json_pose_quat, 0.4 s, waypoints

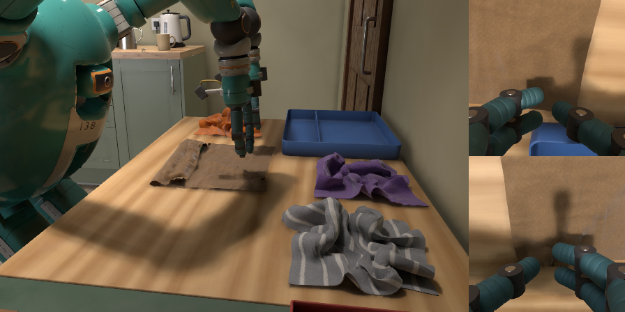R 509 -113 77, 9 1 -100, 0 100 1, 11, tips 0 -15 144, 12 13 147, -12 14 147. L 508 88 79, 10 0 -100, 0 100 0, 7, tips 0 13 144, 12 -11 147, -12 -11 147. Base. Camera 614 -861 318, -15 93 -32, 99 16 -1
{"right": {"position": [0.509, -0.113, 0.077], "rotation": [0.048, -0.002, 0.999, 0.005], "gripper": 0.011, "thumb": [0.000, -0.015, 0.144], "index": [0.012, 0.013, 0.147], "middle": [-0.012, 0.014, 0.147]}, "left": {"position": [0.508, 0.088, 0.079], "rotation": [0.049, -0.001, 0.999, -0.002], "gripper": 0.007, "thumb": [0.000, 0.013, 0.144], "index": [0.012, -0.011, 0.147], "middle": [-0.012, -0.011, 0.147]}, "base": [0.000, 0.000, 0.000]}

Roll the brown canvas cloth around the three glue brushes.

{"right": {"position": [0.520, -0.111, 0.067], "rotation": [0.031, -0.002, 0.999, 0.010], "gripper": 0.026, "thumb": [0.000, -0.023, 0.145], "index": [0.012, 0.021, 0.147], "middle": [-0.012, 0.021, 0.148]}, "left": {"position": [0.518, 0.087, 0.068], "rotation": [0.031, -0.001, 1.000, -0.004], "gripper": 0.026, "thumb": [0.000, 0.022, 0.146], "index": [0.012, -0.021, 0.147], "middle": [-0.012, -0.021, 0.147]}}
